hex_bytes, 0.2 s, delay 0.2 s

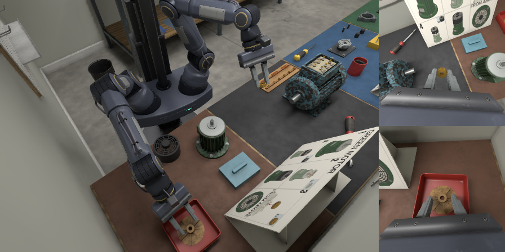R -72 747 207, 43 79 -45, -73 1 -69, 46. L 210 570 635, 26 85 -46, -95 15 -26, 25. Base. Camera 795, -7 78 62, 100 9 0

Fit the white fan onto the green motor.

7417F55EE80E7E580C87A800800800800800800D8F800800800
